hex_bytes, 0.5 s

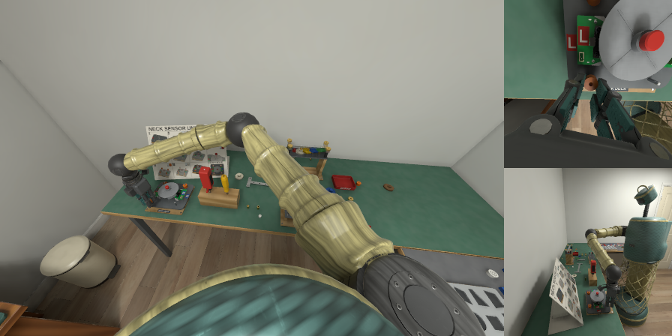R -488 665 467, 1 100 0, 93 -1 -37, 21. Base. Head -24 44. Camera 727, 0 69 72, 100 0 0

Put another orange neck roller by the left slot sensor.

80380189F800800800FFF800800800800800
